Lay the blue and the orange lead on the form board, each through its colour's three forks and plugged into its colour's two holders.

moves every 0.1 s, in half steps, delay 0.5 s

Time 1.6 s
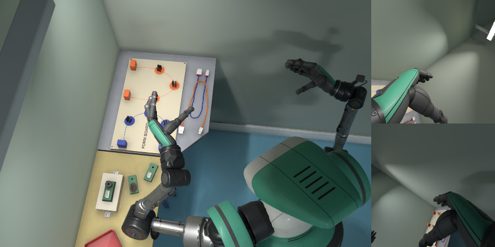C566 R580779419401496486486499599096t515488623i521606624m504606625r487607622l472604602e630862370 L476739376542499591591499458096t515512623i521394624m504394625r487393622l472396602e444816303

hold
Rm500498500
Ri498500500m500481499r500489501l500498501
Ri496500500m500456485r500458494l502476507
Ri495500500m502446462r502437467l506446496
Rm502461457r503451448l507440468
Ri498500500m502484470l505463455
Rl501490466
Rm500499494
Rm500500496r500500498l500502495
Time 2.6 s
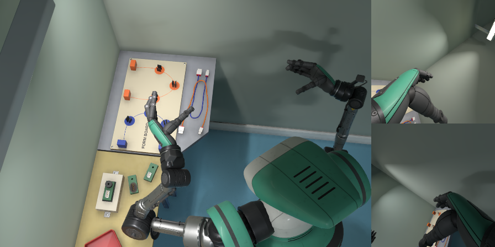C566 R580779419401496486486499599091t515488623i519605624m504582622r487588622l472597606e630862370 L476739376542499591591499458096t515512623i521394624m504394625r487393622l472396602e444816303

R501496498r500501496l501501497e507496497 L501496498
R501486498r500501496e523486491 L502486497e503490502
R502476497r500500498l500500499e534472485 L502474494e508482503
R502468497502500501500r500500499e535460477 L502464494502500501500e510474500
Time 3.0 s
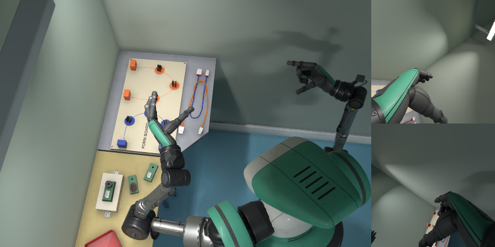C566 R580779419401496486486499599072t515488623i515605624m506544579r490539571l479538566e630862370 L476739376542499591591499458096t515512623i521394624m504394625r487393622l472396602e444816303

R502460497e532452478 L502458497e512466496
R501452498e533444484 L502452497e513458499
R501448498e532440488 L501450498e512454501
R501452498e525444488 L500452500e511458498
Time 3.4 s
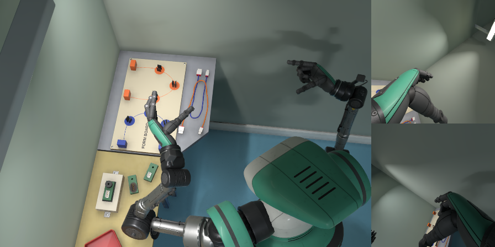C566 R580777419401496486486499599072t515488623i515606624m506544575r490540567l479539560e633860370 L476738376542499591591499458096t515512623i521394624m504394625r487393622l472396602e444815304

R500458500e517450485 L500456500e512462496
R500460500e516452484 L500460500e512464493
R500460500e515450486 L499460502e512464493
R500460500e515450488 L500458500e511464495
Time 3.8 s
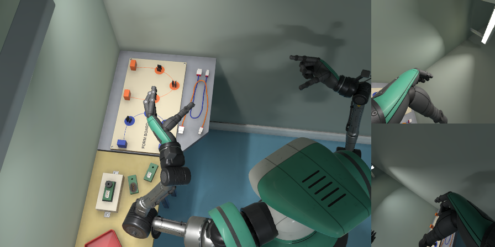C566 R580768418401496485486498599072t515488623i515606624m506544575r490540566l479539560e640850366 L477729374543498590590500457096t515512623i521394624m504394625r487393622l472396602e447807304

R500462500e513452487 L500460500e511466495
R500460500e514452490 L500460500e511464495
R499462502e512452489 L499462502e511466495
R499460502e514452490 L499460502e511464498
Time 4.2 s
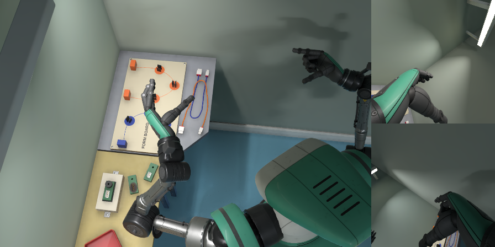C566 R580758418401496485486498599072t515488623i515606624m506544575r490540566l479539560e645838363 L477719374543498590590500457096t515512623i521394624m504394625r487393622l472396602e449798303

R500462500e512452489 L500462500e511466498
R500462500e512452489 L500460500e509464497
R500460500e513450492 L499460502e509462497
R500460500e513450492 L499460502e510464500
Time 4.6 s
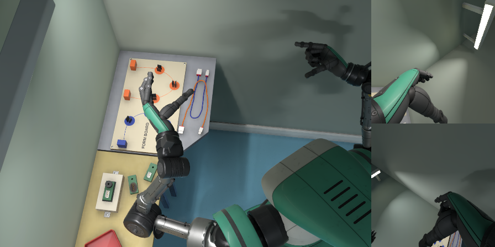C566 R580749418401496485485498599072t515488623i515606624m506544575r490540566l479539560e648827361 L477710375542498591591500458096t515512623i521394624m504394625r487393622l472396602e451789302

R499460502e514450493 L499458502e511462502
R499460502e515448496 L499458502e509462501
R500462500e512452493 L499464502e510466500
R500464500498500499500e513452492 L500464500e511466502
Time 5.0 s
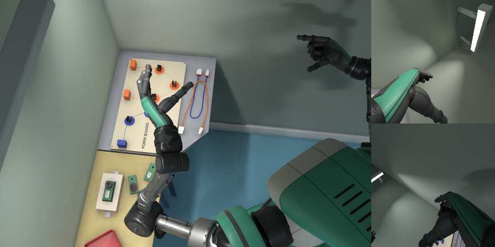C566 R580740418401496485485498599072t515488623i515606624m506544575r490540566l479539560e650816359 L477701375542498591591500458096t515512623i521394624m504394625r487393622l472396602e454782302

R500460500e516448494 L500460500e511462505
R500462500e517448492 L499462502e511464505
R499470502e516454487 L499470502e512472503
R501480503e515462486 L499478502e513480502
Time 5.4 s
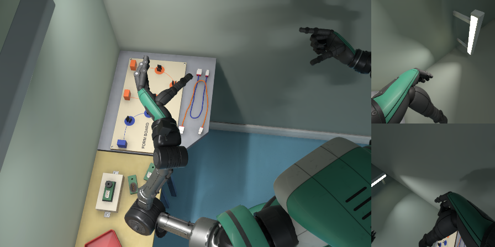C566 R580731418401496485485498599072t515488623i515606624m506544575r490540566l479539560e654805357 L477692375543499590591500457096t515512623i521394624m504394625r487393622l472396602e456773302

R501488503e514474490 L499488502498500499500e510490507
R500496500e512488496 Le506498509
R500500500
hold
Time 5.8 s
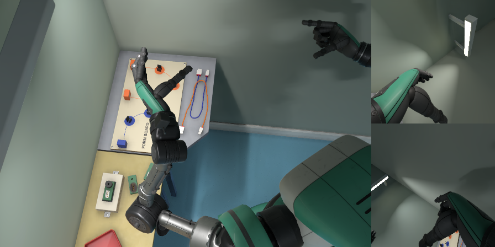C566 R580723418401496485485499599072t515488623i515606624m506544575r490540566l479539560e657794356 L476684375543499591591500457096t515512623i521394624m504394625r487393622l472396602e458766303

hold
hold
L501498498 B501500502
B502499508
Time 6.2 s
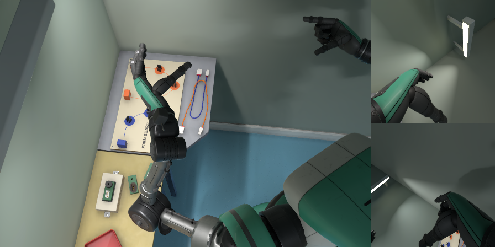C566 R580720418401496485485499599072t515488623i515606624m506544575r490540566l479539560e660788353 L476681376543499591591499457096t515512623i521394624m504394625r487393622l472396602e460763303

B505497516
B508495526
B512494535
B514493543
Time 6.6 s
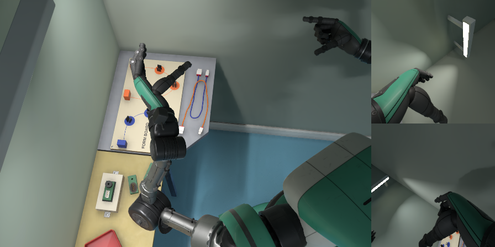C566 R580720419401496485485499599072t515488623i515606624m506544575r490540566l479539560e660788353 L476681376543499591591499457096t515512623i521394624m504394625r487393622l472396602e460763304

B517492551
B519491558
B521490564
B522490569
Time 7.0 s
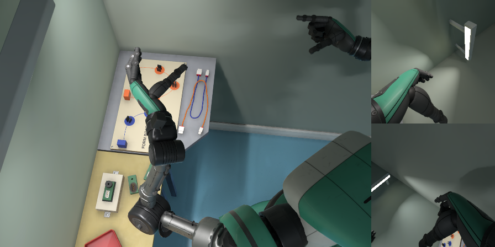C566 R574720420402496481481499598072t515488623i515606624m506544575r490540566l479539560e657788360 L473681373538499592592499462096t515512623i521394624m504394625r487393622l472396602e460763301

B524489574
B525489577
B526488580
B526488581
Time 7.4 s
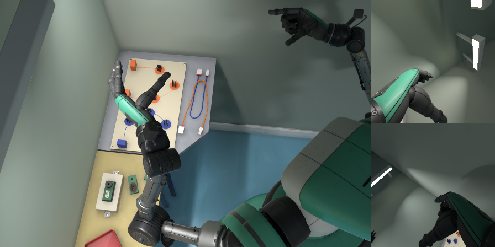C566 R555720428406496466466499594072t515488623i515606624m506544575r490540566l479539560e646788380 L462681365524499597597499476096t515512623i521394624m504394625r487393622l472396602e460763292

B526488581
B526489579
B526489577
B524489574
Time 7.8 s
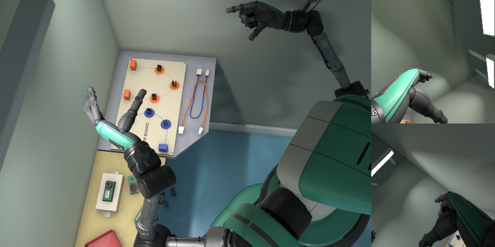C566 R525720432416496446446499584072t515488623i515606624m506544575r490540566l479539560e624788405 L448681350502499600600499498096t515512623i521394624m504394625r487393622l472396602e463763278

B522489570
B521490565
B519491559
B517492552
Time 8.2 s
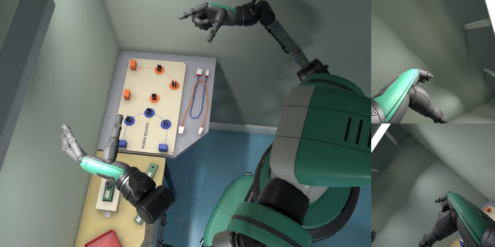C566 R492720428432496427427499569072t515488623i515606624m506544575r490540566l479539560e595788426 L437681331477499597597499523096t515512623i521394624m504394625r487393622l472396602e469763264

B514493544
B511494536
B508495527
B506497518
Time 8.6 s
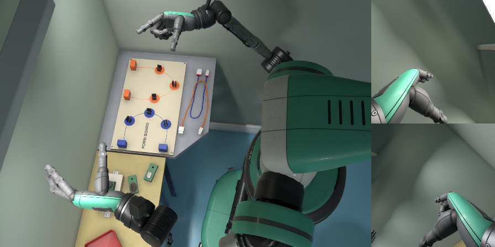C566 R464720419449496414414499551072t515488623i515606624m506544575r490540566l479539560e565788439 L431681311457499590590499543096t515512623i521394624m504394625r487393622l472396602e477763253

B503499508
hold
hold
hold
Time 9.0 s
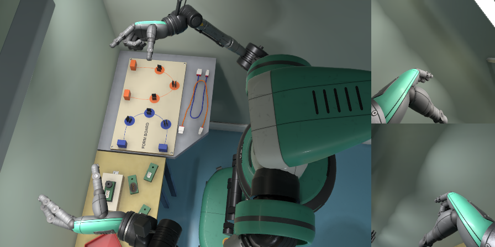C566 R447720409461496408408499539072t515488623i515606624m506544575r490540566l479539560e545788444 L430681299445499583583499555096t515512623i521394624m504394625r487393622l472396602e484763247

hold
hold
hold
hold
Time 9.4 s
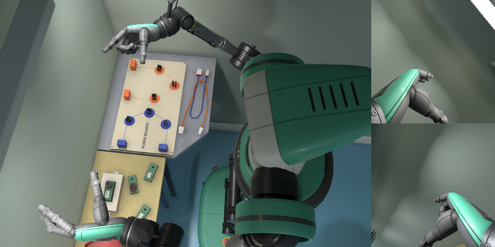C566 R444720407464496407407499536072t515488623i515606624m506544575r490540566l479539560e540788444 L430681296442499582582499558096t515512623i521394624m504394625r487393622l472396602e485763246

hold
R507510500503500499500t500501500i500499500
R513524502507500497500t500506502i500494502
R522544503513500495500t500511501i500489501
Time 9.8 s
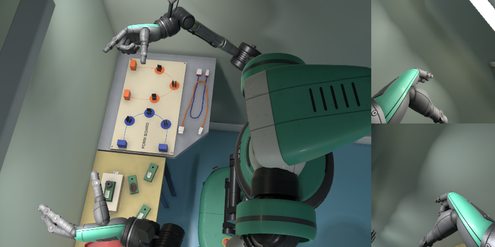C566 R444720407464496407407499536072t515488623i515606624m506544575r490540566l479539560e540788444 L430681296442499582582499558096t515512623i521394624m504394625r487393622l472396602e485763246

R533564505519500493500t500515501i500485501
R540580505523500491500i500489500
R545590504526500491500t500510500i500490500
R547592502527500489500t500511500i500488500e569520469
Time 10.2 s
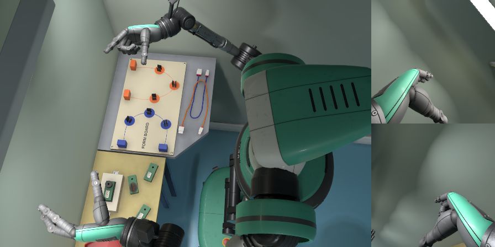C566 R445722407464498407407499536070t515489623i515604624m506544575r490540566l479539560e541789444 L430681295442499582582499558096t515512623i521394624m504394625r487393622l472396602e485763246

R545592504527500489500t500512500i500489500
R545592504527498489500t500510500i500489500
R545594504527498489500t500509500i500488500
R545594504527500489500t500509500i500494500
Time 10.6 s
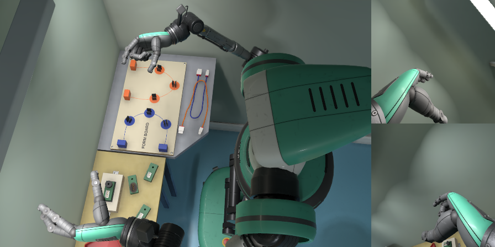C566 R452738408464514408407499536047t515504625i515588626m506544575r490540566l479539560e552792442 L430681296442499582582499558096t515512623i521394624m504394625r487393622l472396602e485763246

R545592504527500489500t500509500i500494500
R547592502527500489500t501507498i501490498m500500499r500500499l500500499
R545594501528500490500t500501500i500498500m500499500r499500500l501500500
R544594503527500489500t499500500i499501500m500499500r499500500e560486458
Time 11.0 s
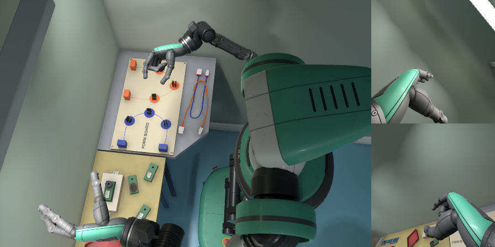C566 R462759409466534413407499536027t515517625i515574626m506544575r490540566l479539560e567795435 L430681295442499582582499558096t515512623i521394624m504394625r487393622l472396602e485763246

R544592503527500489500m500500501r500500501e557482459
R544594503527500489500t500501500e556476460
R545594501527500489500e550472461
R546594500528500487500e546472461
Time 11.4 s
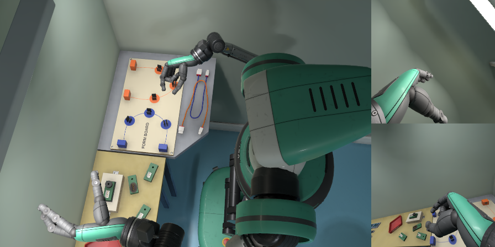C566 R472781410469554422407499537011t516528624i516563625m506544574r490540566l479539559e584794426 L430681296442499582582499558096t515512623i521394624m504394625r487393622l472396602e485763246

R545594501528500487500m500500499r500500499e540472462
R545594501527500489500e539464481
R545594501527500489500e538460494
R540586501526500491500e528468497
